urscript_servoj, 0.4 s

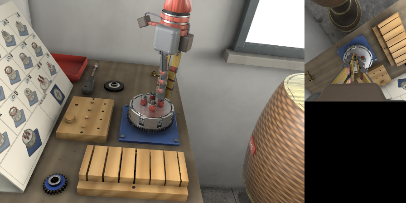R joints -1 5 38 107 0 30 -162, 478 9 939, 0 0 -100, 30 95 0, 6. Torso joints 266. Base. Camera 432 551 1256, 11 -83 -55, -97 -20 12
servoj([-0.0174, 0.0801, 0.6671, 1.8720, -0.0001, 0.5155, -2.8227])
rq_move(244)
set_torso([0.266])
set_base([0.000, 0.000, 0.0000])

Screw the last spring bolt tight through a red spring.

servoj([-0.0189, 0.0853, 0.6722, 1.8711, -0.0037, 0.5058, -2.7002])
rq_move(255)
set_base([0.000, 0.000, -0.0001])
